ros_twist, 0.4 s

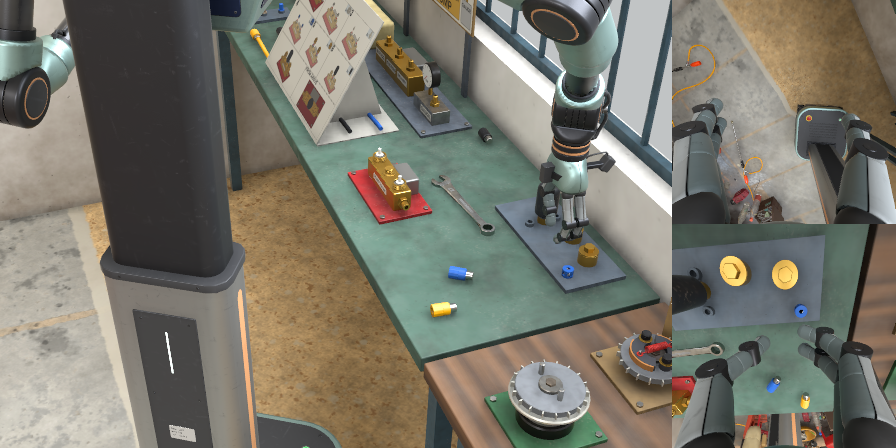R 192 -576 99, 0 0 -100, -86 -52 0, 30, tips 0 -24 146, 12 23 146, -12 23 146. L 332 268 195, 25 8 -97, -1 -100 -8, 126, tips 0 75 145, 12 -74 147, -12 -74 147. Base. Camera -1138 -524 1043, 78 20 -59, 24 -97 -1

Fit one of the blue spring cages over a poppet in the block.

right_twist: {linear: {x: -0.028, y: -0.064, z: -0.060}, angular: {x: 0.00, y: 0.00, z: 0.00}}
right_gripper: {position: 0.030}
right_thumb: {thumb_x: 0.000, thumb_y: 0.000, thumb_z: 0.000}
right_index: {index_x: 0.000, index_y: 0.000, index_z: 0.000}
right_middle: {middle_x: 0.000, middle_y: 0.000, middle_z: 0.000}
left_twist: {linear: {x: -0.001, y: 0.000, z: 0.000}, angular: {x: 0.00, y: 0.00, z: 0.00}}
left_gripper: {position: 0.126}
left_thumb: {thumb_x: 0.000, thumb_y: 0.000, thumb_z: 0.000}
left_index: {index_x: 0.000, index_y: 0.000, index_z: 0.000}
left_middle: {middle_x: 0.000, middle_y: 0.000, middle_z: 0.000}
cmd_vel: {linear: {x: 0.000, y: 0.000}, angular: {z: 0.000}}
